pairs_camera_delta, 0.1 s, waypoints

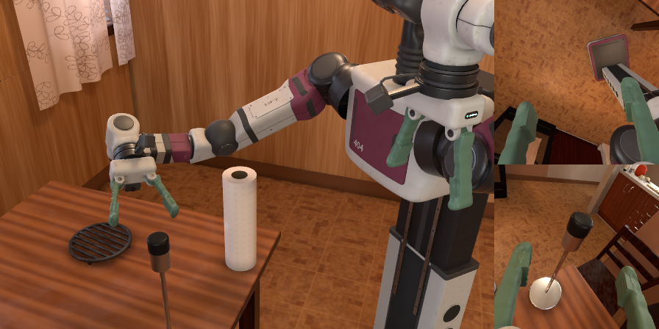R -195 94 929, 33 78 -53, -90 10 -42, 100. L 232 16 630, 1 87 49, -41 -45 79, 100. Camera 1652, -1 -87 -49

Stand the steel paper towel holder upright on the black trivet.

R: position x=+12 y=+16 z=-20 rotation rx=+6.2 ry=+2.1 rz=-4.8 | L: position x=+0 y=-1 z=+0 rotation rx=+0.1 ry=+0.0 rz=+0.0
